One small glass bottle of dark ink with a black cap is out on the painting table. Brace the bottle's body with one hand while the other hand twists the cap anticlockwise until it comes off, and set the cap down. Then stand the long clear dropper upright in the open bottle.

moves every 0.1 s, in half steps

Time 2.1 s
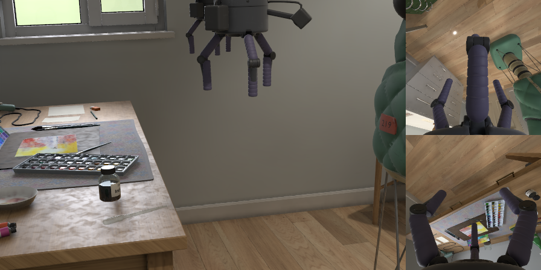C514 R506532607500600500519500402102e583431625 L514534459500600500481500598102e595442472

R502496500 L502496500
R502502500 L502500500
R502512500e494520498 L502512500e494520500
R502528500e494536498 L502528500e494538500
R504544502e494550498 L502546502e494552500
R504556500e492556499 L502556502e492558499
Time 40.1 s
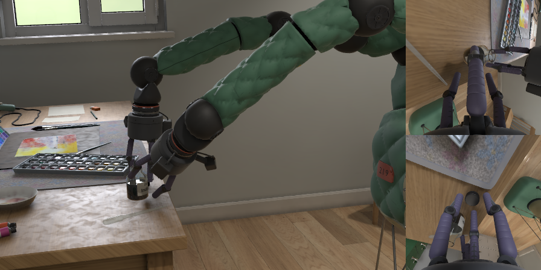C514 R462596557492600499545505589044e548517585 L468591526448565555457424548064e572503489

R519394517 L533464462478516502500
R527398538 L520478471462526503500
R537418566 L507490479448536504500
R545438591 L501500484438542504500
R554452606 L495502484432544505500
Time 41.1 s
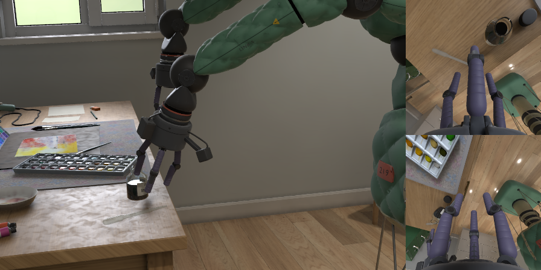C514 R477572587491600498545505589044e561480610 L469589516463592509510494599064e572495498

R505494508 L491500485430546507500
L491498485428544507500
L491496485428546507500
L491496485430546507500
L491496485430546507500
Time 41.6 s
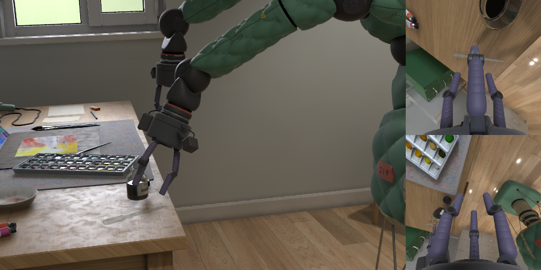C514 R477572588492600499545505589044e562479611 L467589513456586474542545579064e570497508

L491496487432544507500e492514531
L493496488440538506500
L495496492454530505500
L498496494470520504500
hold
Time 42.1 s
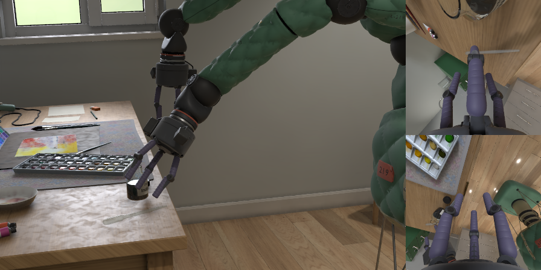C514 R477572588492600499545505589044e561479611 L465589511444571457556570544064e570498513

hold
hold
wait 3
R500496498
hold
hold
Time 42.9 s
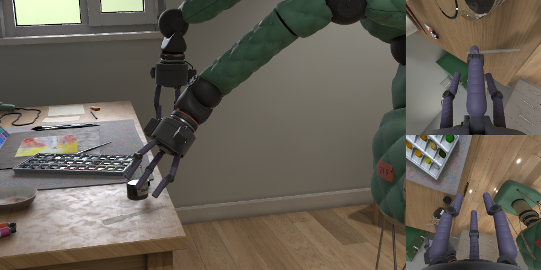C514 R477572588492600499545505589044e561479610 L465589511444571457556571543064e570499513

hold
hold
L495500492500500500463
L487506485
L472514474500498500500
R502496498 L459522465
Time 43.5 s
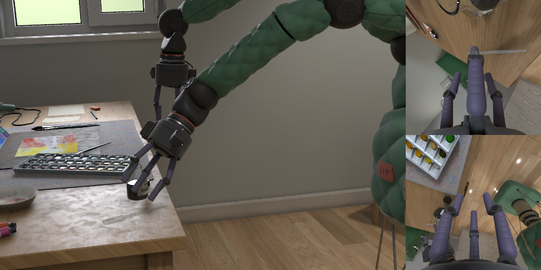C514 R477572588492600499545505589044e561479610 L463591509444571456556571544057e568502512

L451524459
L451528455
L457524463
L468522470500498502500
L483520481
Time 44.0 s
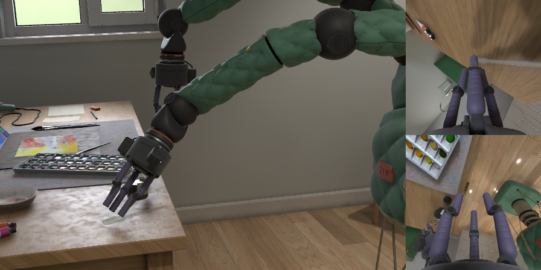C514 R476572588492600499545505589044e561479610 L452597500445571456556570544027e564516512

L493518490
L500512496
L502508500
hold
hold
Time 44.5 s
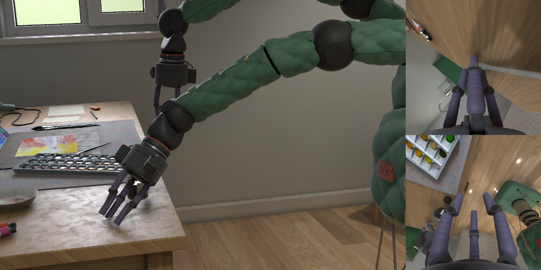C514 R477571588492600499545505589044e561479610 L451600499445571456555571544027e563521512

L504500500500502500473
L504502500
hold
hold
hold
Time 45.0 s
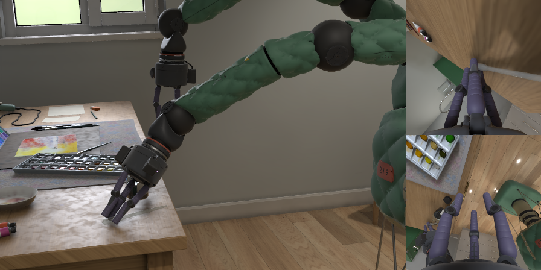C514 R476572588492600499545505589044e561480610 L451601499445571456555571544015e563521512

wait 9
L504488498
L504476498
L504456500502504502500
L504440506504510502500
L505426516510526505500
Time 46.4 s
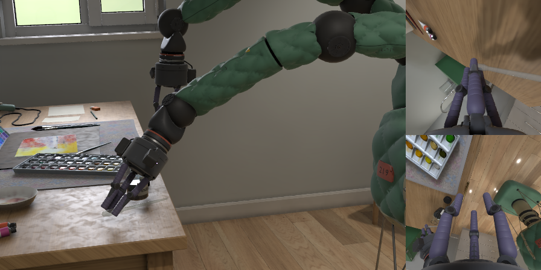C514 R476572588492600499545505589044e561479610 L451595500443570458556571543015e564515510

L506418528519544509500
L511418537525560512500
L513416543529570514500
L513416545526572524500
L511414545523566534500
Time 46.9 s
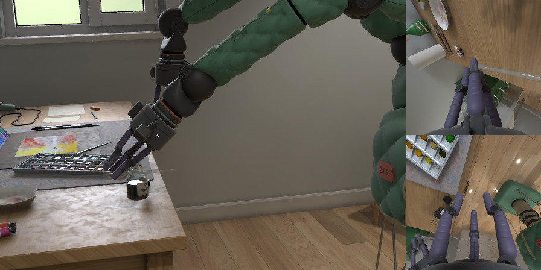C514 R477571588492600499545505589044e561480610 L452577508426567498564571528015e573493497

L515434539514552533500
L514454531508534529500
L512470523506522524500
L509474517504518524500
L507474516504516524500
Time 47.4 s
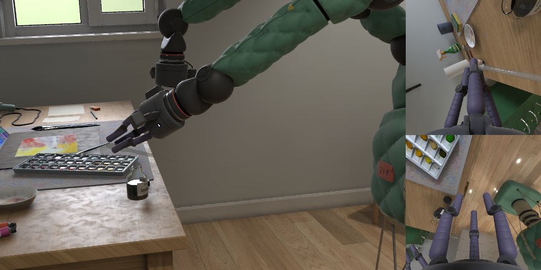C514 R476571588492600499545505589044e561480610 L453567515416549525553583517015e580492492

L507474516504516524500
L508468524502518532500e508524495
L510454533501520548500
L513446541501514566500
L515444543497502576500
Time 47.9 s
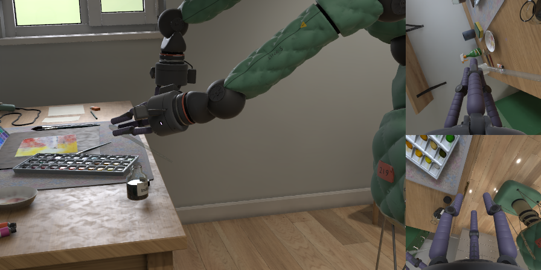C514 R476572588492600499545505589044e561480610 L455559521410522537528595512015e584499492

L515450541496488581500
L515456539496476581500
L515464537495466577500
L517474537497454570500
L519482535501446564500
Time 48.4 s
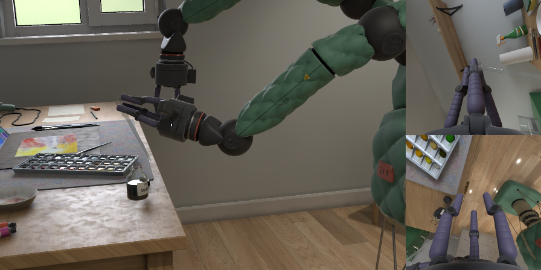C514 R476571588492600499545505589044e561480610 L457550530408468521469595506015e584518504

R504496500 L518490533502444556500
L518492527503446548500e464606591
L516494523503456538500e463582573
L515496517502468528500e468560552
L511496509501482516500
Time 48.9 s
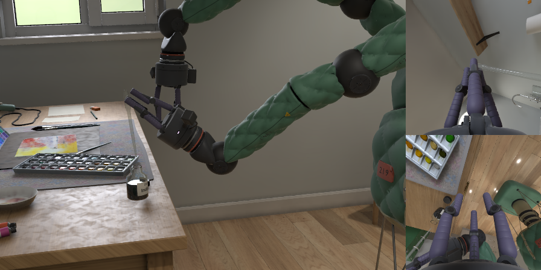C514 R477572588492600499545505589044e561479610 L460548536423438488439578489015e577537521

hold
hold
hold
L502498500
hold
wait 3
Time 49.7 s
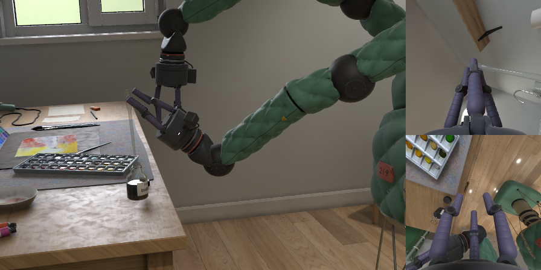C514 R477571588492600499545505589044e561480610 L461548536425436486437576487015e576539523

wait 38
L504500498
L504506500
L504516500
L504526500
L504540498e490534503
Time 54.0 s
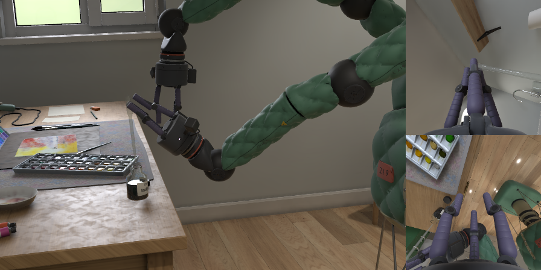C514 R477571588492600499545505589044e561480610 L461552536425436486437576487015e576541523

L504550498e486540503
L502556498
L502558498
L502554498
L502546498e498550506
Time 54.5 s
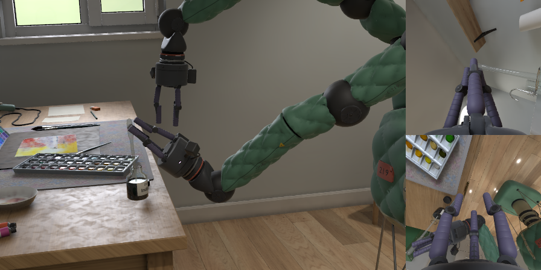C514 R477571588492600499545505589044e561479610 L460566536425435486437576487015e574552524

L502534498e492532503
L500524498
L500514498
L502508498
hold
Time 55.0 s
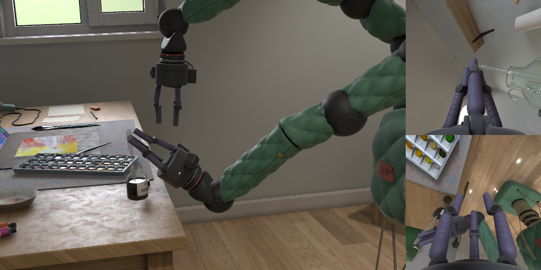C514 R477571588492600499545505589044e561479610 L460571536425435486437576487015e573557525

hold
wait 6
L504496498502500500519
hold
hold
hold
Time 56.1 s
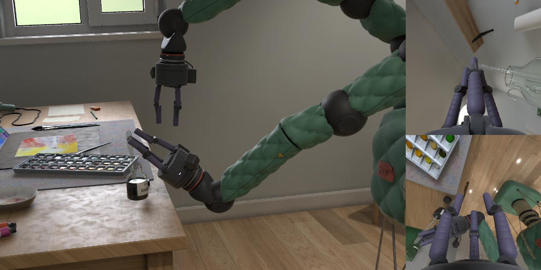C514 R477571588492600499545505589044e561479610 L460571536425436485437577488025e574557525

hold
hold
hold
L510494499
L520492501
L540486505
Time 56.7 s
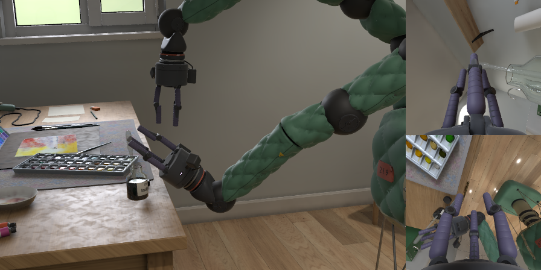C514 R477571588492600499545505589044e561479610 L461571536425436485437577488034e574556525

L561482508
L576474503
L584466492
L584454476
L583446460
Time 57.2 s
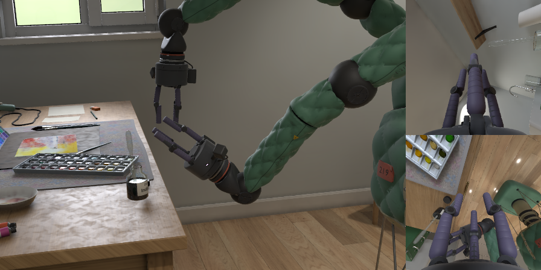C514 R477571588492600499545505589044e561479610 L477566536424437485438577488034e577539520

L571448455
L553458460
L534472473500500502500
hold
hold
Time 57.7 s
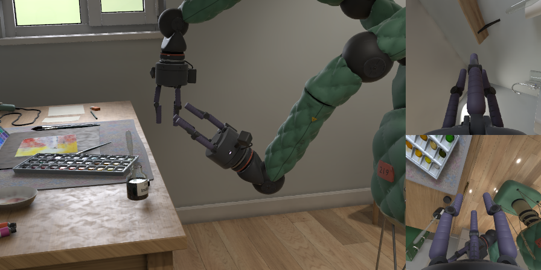C514 R477571588492600499545505589044e561480610 L488558529424436485438577488034e581527513

hold
hold
hold
hold
hold
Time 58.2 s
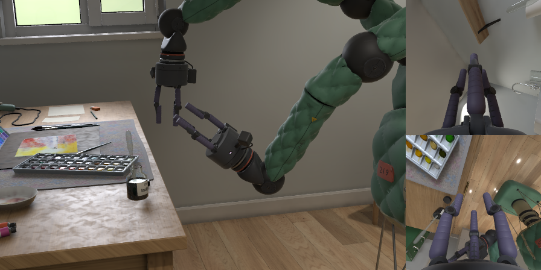C514 R477571588492600499545505589044e561479610 L488558529425436485437577488034e581527513

hold
hold
hold
hold
hold
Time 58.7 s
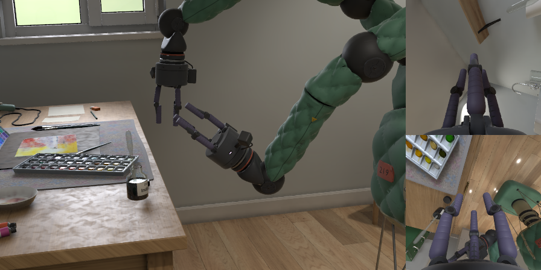C514 R477571588492600499545505589044e561479610 L488558529425436485437577488034e581527513

done
